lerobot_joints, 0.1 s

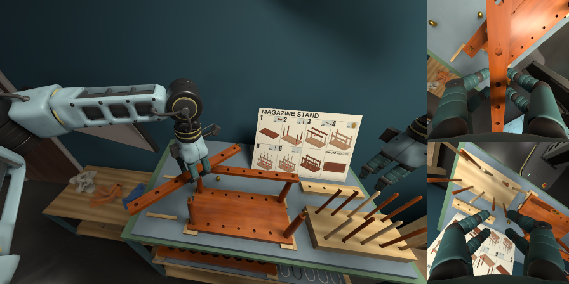R joints 80 74 -59 105 93 -111 -89, 431 -372 1086, 0 0 -100, -50 87 0, 27, tips 19 -21 131, 19 22 131, -19 21 131, -19 -21 131. L joints 110 39 -97 112 -74 90 -63, 411 104 1058, 1 1 -100, -71 -71 -1, 21, tips 19 19 129, 19 -18 130, -19 -18 130, -19 19 130. Torso joints 710. Base. Head 7 41. Camera 138 10 1418, 75 10 -66, 13 -99 0
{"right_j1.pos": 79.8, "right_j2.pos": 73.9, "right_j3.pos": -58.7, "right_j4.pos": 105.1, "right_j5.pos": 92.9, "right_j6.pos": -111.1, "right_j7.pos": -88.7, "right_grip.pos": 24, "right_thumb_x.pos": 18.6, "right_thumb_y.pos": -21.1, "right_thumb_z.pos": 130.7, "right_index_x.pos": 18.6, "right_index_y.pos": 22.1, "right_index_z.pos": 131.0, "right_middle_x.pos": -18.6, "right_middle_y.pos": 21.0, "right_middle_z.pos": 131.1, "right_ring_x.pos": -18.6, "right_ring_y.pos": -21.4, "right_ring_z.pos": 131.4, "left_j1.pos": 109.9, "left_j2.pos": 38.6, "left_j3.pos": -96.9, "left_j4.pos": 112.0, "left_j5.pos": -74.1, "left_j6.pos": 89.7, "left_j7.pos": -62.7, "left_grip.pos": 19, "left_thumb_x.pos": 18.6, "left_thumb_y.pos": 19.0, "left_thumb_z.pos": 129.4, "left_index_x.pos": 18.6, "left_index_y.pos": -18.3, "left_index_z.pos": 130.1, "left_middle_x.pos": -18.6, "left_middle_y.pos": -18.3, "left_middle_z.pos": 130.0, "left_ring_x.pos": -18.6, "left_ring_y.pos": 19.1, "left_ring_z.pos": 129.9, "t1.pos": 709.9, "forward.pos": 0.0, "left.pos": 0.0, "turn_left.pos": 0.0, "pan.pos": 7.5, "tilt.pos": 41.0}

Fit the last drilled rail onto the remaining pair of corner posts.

{"right_j1.pos": 79.8, "right_j2.pos": 73.9, "right_j3.pos": -58.7, "right_j4.pos": 105.0, "right_j5.pos": 93.0, "right_j6.pos": -111.1, "right_j7.pos": -88.8, "right_grip.pos": 24, "right_thumb_x.pos": 18.6, "right_thumb_y.pos": -21.9, "right_thumb_z.pos": 130.7, "right_index_x.pos": 18.6, "right_index_y.pos": 21.7, "right_index_z.pos": 130.9, "right_middle_x.pos": -18.6, "right_middle_y.pos": 21.3, "right_middle_z.pos": 131.2, "right_ring_x.pos": -18.6, "right_ring_y.pos": -21.3, "right_ring_z.pos": 131.4, "left_j1.pos": 108.8, "left_j2.pos": 27.7, "left_j3.pos": -93.7, "left_j4.pos": 109.6, "left_j5.pos": -73.2, "left_j6.pos": 89.0, "left_j7.pos": -77.4, "left_grip.pos": 6, "left_thumb_x.pos": 18.6, "left_thumb_y.pos": -4.9, "left_thumb_z.pos": 118.1, "left_index_x.pos": 18.6, "left_index_y.pos": 18.7, "left_index_z.pos": 107.1, "left_middle_x.pos": -18.6, "left_middle_y.pos": 17.9, "left_middle_z.pos": 108.3, "left_ring_x.pos": -18.6, "left_ring_y.pos": -16.9, "left_ring_z.pos": 109.1, "t1.pos": 709.7, "forward.pos": -0.2, "left.pos": 0.0, "turn_left.pos": 0.0, "pan.pos": 7.5, "tilt.pos": 41.0}
